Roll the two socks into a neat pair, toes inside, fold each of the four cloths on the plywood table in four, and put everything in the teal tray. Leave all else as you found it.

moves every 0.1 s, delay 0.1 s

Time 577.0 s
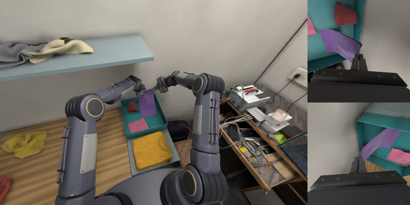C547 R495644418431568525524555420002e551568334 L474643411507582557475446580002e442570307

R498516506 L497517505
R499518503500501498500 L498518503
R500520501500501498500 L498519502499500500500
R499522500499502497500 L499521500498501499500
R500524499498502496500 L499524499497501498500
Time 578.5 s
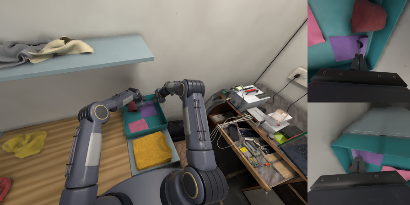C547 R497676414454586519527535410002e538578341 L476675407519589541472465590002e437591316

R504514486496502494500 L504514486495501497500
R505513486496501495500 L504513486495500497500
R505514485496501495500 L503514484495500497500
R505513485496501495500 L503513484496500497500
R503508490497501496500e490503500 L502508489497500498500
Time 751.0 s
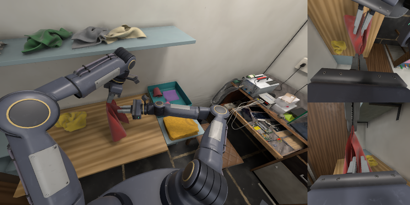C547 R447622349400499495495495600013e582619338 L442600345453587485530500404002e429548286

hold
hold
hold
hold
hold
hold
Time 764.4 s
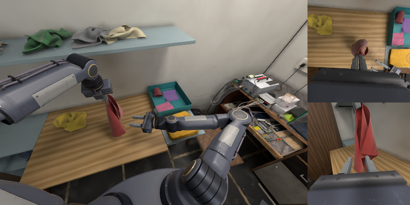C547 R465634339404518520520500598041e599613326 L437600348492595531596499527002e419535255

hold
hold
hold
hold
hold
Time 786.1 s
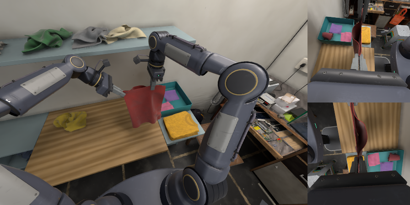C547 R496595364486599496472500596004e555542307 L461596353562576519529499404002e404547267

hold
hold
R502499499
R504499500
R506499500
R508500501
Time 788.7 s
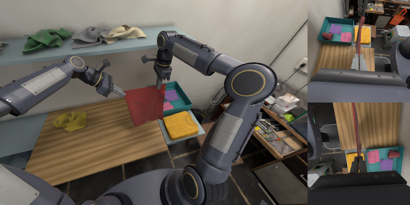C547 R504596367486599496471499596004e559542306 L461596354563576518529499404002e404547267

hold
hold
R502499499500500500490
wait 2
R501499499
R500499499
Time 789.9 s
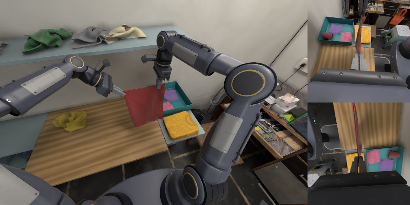C547 R503595366486599496471500596003e559542306 L461596354563576518529499404002e404547267

B500494500
B500482500
R503500500 B500469500
B500458501
B500448501
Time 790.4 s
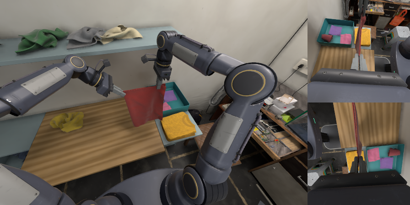C547 R504596366486599496471499596003e558542305 L461596354563576519529499404002e402547267

B500441501
B500436500
B500435500
R500499499 B500434501
B500438501
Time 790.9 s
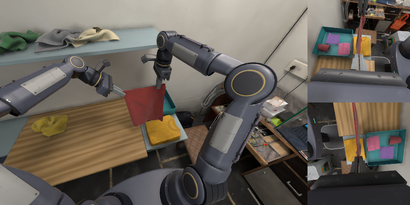C547 R503596366486599496471499596003e556542305 L461596354563576518529499404002e400547266

B500444500
B500452500
B500463500
B500475500
B500487500
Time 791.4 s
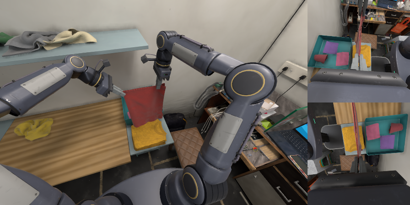C547 R503596366485599496471499596003e558542305 L460596353562576518529499404002e403547266

hold
hold
hold
hold
R501499499 L501499499
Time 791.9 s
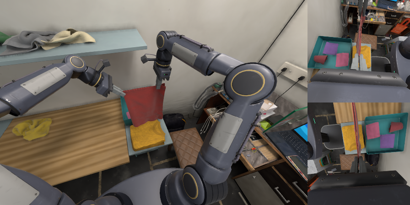C547 R503596366486599496471499596003e559542306 L461596354563576519529499404002e404547267

hold
hold
hold
hold
hold
hold
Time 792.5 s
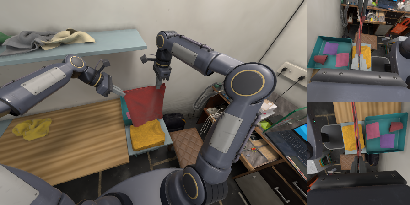C547 R503595366486599496471499596003e559542306 L460596354562576519529499404002e404547267

R498499510506500502500 L498498510507500502500
R496498522513500504500 L496497522514500503500
R495498528516500505500 L495497527517500504500
R495499527516500505500 L495497528516500505500
R495499528516500505500 L495498529516500505500
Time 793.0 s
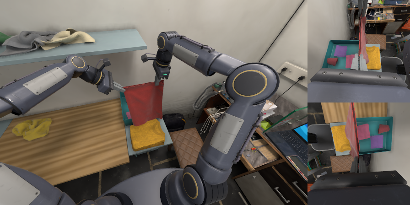C547 R501595376480597513472482594003e559541305 L459595363559574532528518406002e404547268

R495500530516500505500 L495500530516500504500
R496501528515500505500 L495502527515500504500
R497503522514500504500 L496503521513500504500
R498507513 L498508513507499504500
R499513506501500500500 L498513506501498503500
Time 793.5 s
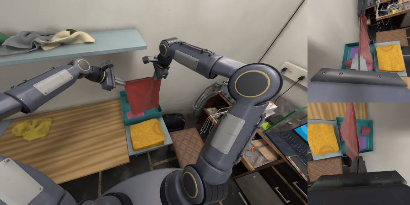C547 R498597390472588538474456586003e561541304 L456597377553568550526544414002e403550272

R499519503497500499500 L498519502497498502500
R499522502497500499500 L498522501496498502500
R500521500497500499500 L499521500496499502500
R501518500497500499500 L499519500495499502500
R500517500496500499500 L499518499495499502500
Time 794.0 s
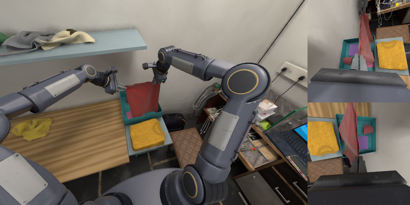C547 R498607391474591533474460588003e559543308 L456607379549573548526540412002e404552276

R500516500497500499500 L499516499496498502500
R500509499 L499509499498499502500
hold
hold
hold
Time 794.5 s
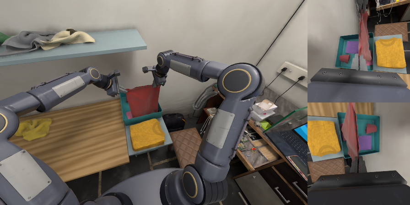C547 R498613391475592530473464589003e558545311 L455613379546576545527536411002e405553279

hold
hold
hold
hold
hold
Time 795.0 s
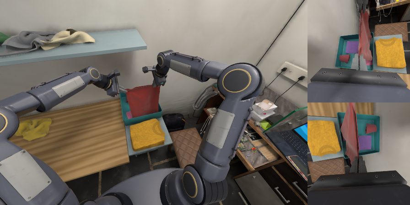C547 R498613391475592530473464589003e558545311 L455612379547576545527536411002e405553279

hold
hold
hold
hold
hold
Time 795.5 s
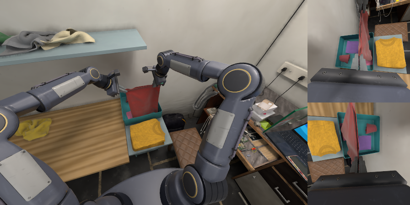C547 R498613391475592530473464589003e558545311 L455612379547576545527536411002e405553279

hold
hold
hold
hold
hold
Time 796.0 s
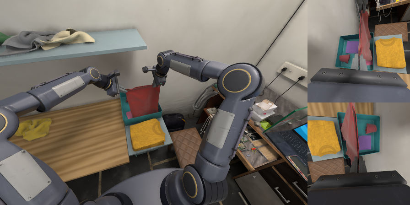C547 R498613391475592530473464589003e558545311 L455612379547576545527536411002e405553279

hold
hold
hold
hold
hold
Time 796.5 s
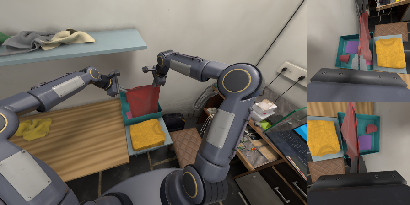C547 R498613391475592530473464589003e558545311 L455612379547576545527536411002e405553279

hold
hold
hold
hold
hold
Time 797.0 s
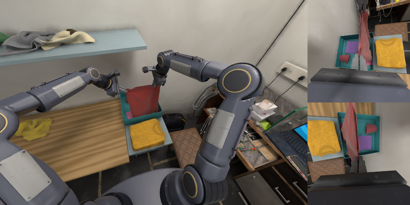C547 R498613391475592530473464589003e558545311 L455612379547576545527536411002e405553279

hold
hold
hold
hold
hold
R501507500e502505506 L499507500500499501500
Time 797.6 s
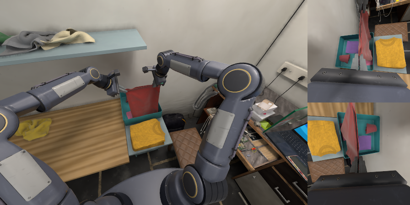C547 R498613391475592530473464589003e558545311 L455612379547576545527536411002e405553279

R500515501 L498515501500499502500
R499517506501500500500 L498518505501499502500
R497514510503500501500 L496514509503500502500
R496513514505500501500 L495512513504500503500
R496513516505500501500 L494512516505499503500
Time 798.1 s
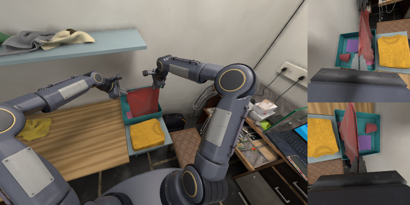C547 R497620395474591532473461588003e558548314 L454620382544577547526539412002e405555281

R496512516504500501500 L494513516504499502500
R496513515503500501500 L494514515503499502500
R496514515503500501500 L494514515502499502500
R496514515503500501500 L495514515502500502500
R496514515503501500500 L495514514503500502500
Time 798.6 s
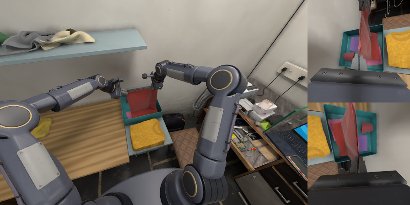C547 R494628404472588538474455586003e555553322 L451628392541576551526545414002e406561289

R496514515503501500500 L494514514
R496515514503500501500 L494514514502499501500
R497514514 L495515514502499501500
R497514515502500500500 L495515514502499502500
R496515514502500500500 L494514514
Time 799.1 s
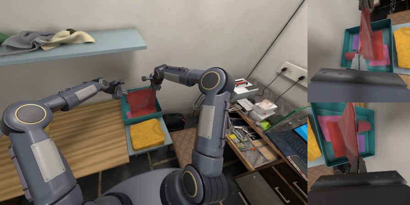C547 R492636412471587541475452584003e552559328 L449636400539575554525548416002e406568295

R496515513502500500500 L495514513502499501500
R497514512502500500500 L496515511
R498514510 L496514510501500502500
R498514509 L496514509500500502500
R498514508500501500500 L497514508499499501500
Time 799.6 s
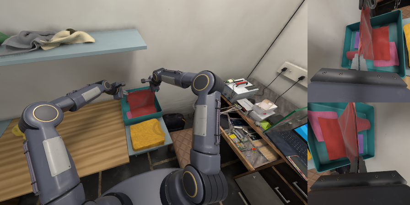C547 R490644418471586542475450583003e549564332 L447644406537574556525550417002e407574300

R498514508e497516511 L497515507
R498514507499500500500 L496514506499499501500
R500513505 L497513505
R500508502 L498508502
hold
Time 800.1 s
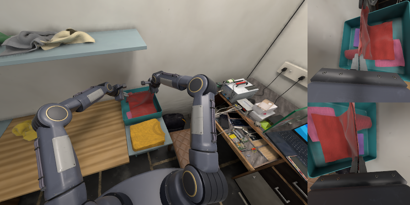C547 R489652422471586541475452584003e547572337 L446652409536576555525549416002e409582304

hold
R501498499
hold
hold
hold
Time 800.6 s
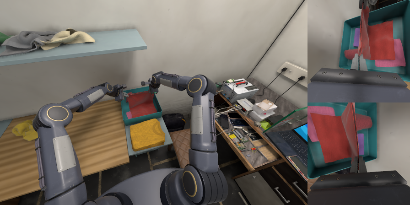C547 R488652422471586541475452584003e547572337 L446652409536576555525549416002e409582304

hold
R501506502499500499500 L499507501499500500500
R500515504 L498516503498500500500
R500520504498501499500 L498521503497499501500
R501520501498501499500 L499520500497499501500
